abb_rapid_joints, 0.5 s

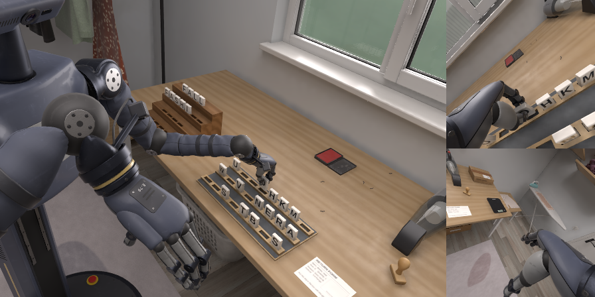R joints 102 50 -68 112 76 -98 58, 513 -203 1225, 0 0 -100, 100 0 0, 96, tips 15 -12 123, 21 106 124, 4 106 125, -13 107 122, -28 104 102. L joints 11 29 4 94 -5 -82 54, 522 496 828, 4 7 -100, -53 -84 -8, 7, tips 15 -35 124, 24 -57 125, 6 -58 125, -9 -40 58, -21 -40 53. Torso joints 720. Base. Camera 680 -490 1646, -26 78 -58, 93 36 8
T_ROB_R: MoveAbsJ [102.0,50.5,-67.6,112.2,76.5,-98.3,57.8], vmax, fine, tool0;
T_ROB_R: g_MoveTo 96.0;
T_ROB_R: Set_thumb [14.9,-12.0,123.1];
T_ROB_R: Set_index [21.1,105.7,124.2];
T_ROB_R: Set_middle [3.9,106.3,125.3];
T_ROB_R: Set_ring [-12.6,106.7,121.6];
T_ROB_R: Set_little [-28.2,104.4,102.2];
T_ROB_L: MoveAbsJ [10.7,28.9,3.7,94.1,-5.4,-81.7,54.1], vmax, fine, tool0;
T_ROB_L: g_MoveTo 7.4;
T_ROB_L: Set_thumb [15.0,-35.5,124.3];
T_ROB_L: Set_index [23.6,-57.3,125.3];
T_ROB_L: Set_middle [6.4,-58.4,124.8];
T_ROB_L: Set_ring [-9.5,-39.9,58.3];
T_ROB_L: Set_little [-21.4,-40.4,53.3];
Set_torso [720.1];
Set_base [0.0,0.0,0.0];

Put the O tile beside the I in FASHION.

T_ROB_R: MoveAbsJ [102.0,50.4,-67.5,112.3,76.5,-98.3,57.9], vmax, fine, tool0;
T_ROB_L: MoveAbsJ [5.7,33.5,12.4,106.3,1.3,-90.1,48.6], vmax, fine, tool0;
T_ROB_L: g_MoveTo 0.0;
T_ROB_L: Set_thumb [16.4,-48.8,120.0];
T_ROB_L: Set_index [22.7,-50.5,123.4];
T_ROB_L: Set_middle [5.9,-53.1,122.0];
T_ROB_L: Set_ring [-10.5,-41.6,56.5];
T_ROB_L: Set_little [-21.4,-41.2,51.7];
Set_base [-0.1,0.1,0.0];
